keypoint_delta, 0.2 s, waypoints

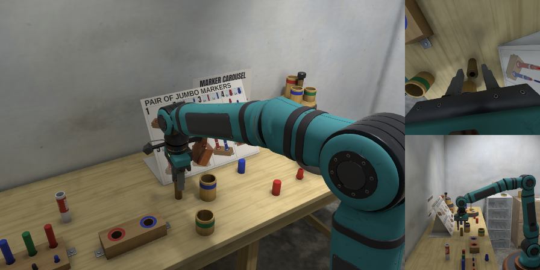R -75 620 806, 0 100 0, -40 0 92, 41. Camera 1483, 0 49 87, 100 0 0

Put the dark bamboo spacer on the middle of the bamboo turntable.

R500502500
